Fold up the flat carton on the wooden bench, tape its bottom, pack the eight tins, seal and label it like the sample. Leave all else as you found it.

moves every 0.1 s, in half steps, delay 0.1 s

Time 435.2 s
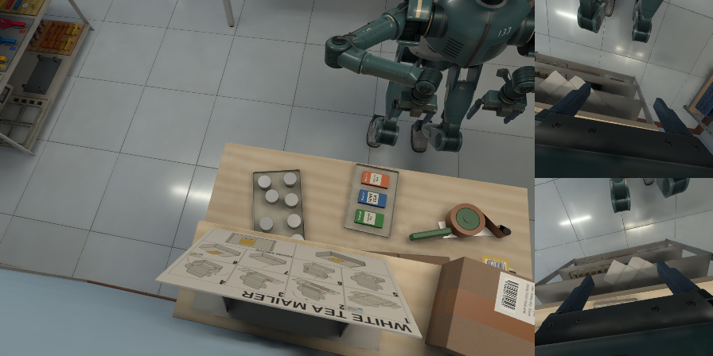C568 R604778413500600499598500482110e541735454 L669777409500600500598500482110e743733402

hold
B502498500
B509493499
B518485498
B527478498
B534472497
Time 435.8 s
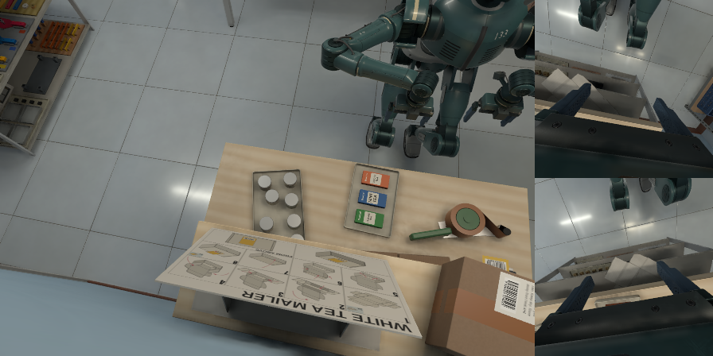C568 R599778409500600499598500482110e538735451 L664777405499600500598500481110e739733399

B539468497
B542465496
B542465497
B540467497
B536470497
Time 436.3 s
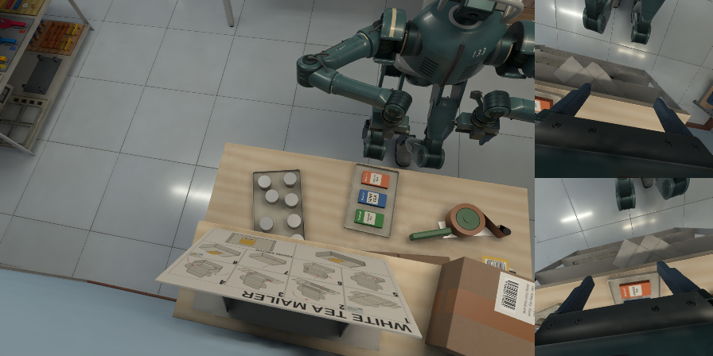C568 R577778393500600499598500481110e517735436 L642777388500600500598500480110e718733382

B531475497
B523481498
B514489499
hold
hold
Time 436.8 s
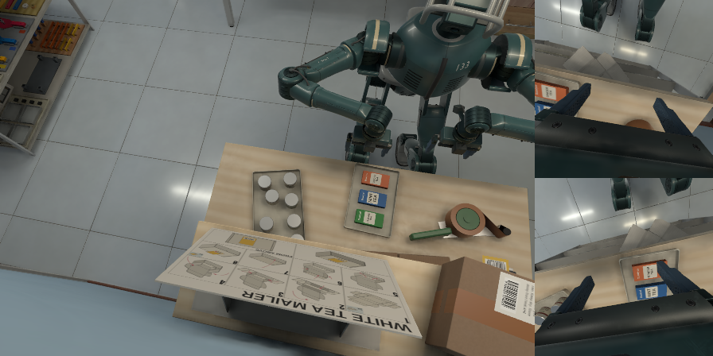C568 R564779383500600499598500480110e502735426 L629777377500600500598500480110e703733369

hold
hold
hold
R470504488499526496460
R438506476500552494460
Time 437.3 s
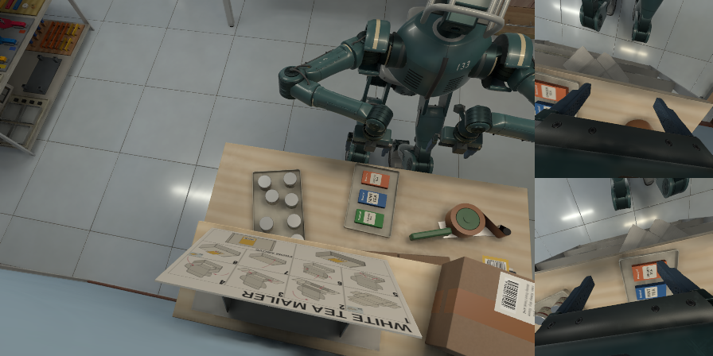C568 R565778383500600499598500479109e503735426 L630777378500600500598500480110e703733369

R421508472500566492460
R423508470500566492460
R423508470498566491460
R423508470498566491460
R423508470500566492460
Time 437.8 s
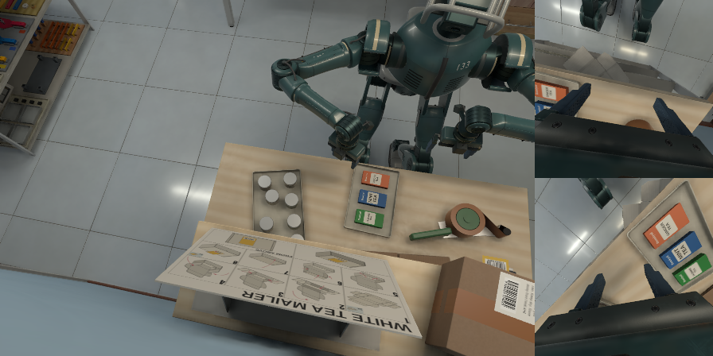C568 R545780375507600496570492429064e497738436 L630777378500600500598500480110e703733369

R424508468500566492460
R422508468500566492466e491502524
R422506468498566491500e494496521
R423506470498566493500e496498515
R424508468500566494500
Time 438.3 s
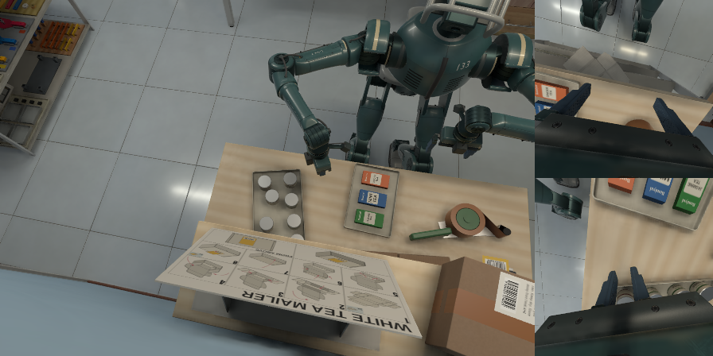C568 R524782367512599490517488402019e494740443 L630777378500600500598500480110e703733369

R422506468500566492500
R422508468498566491500
R421508470498566491500
R421508470500564492500
R422508468500564492500
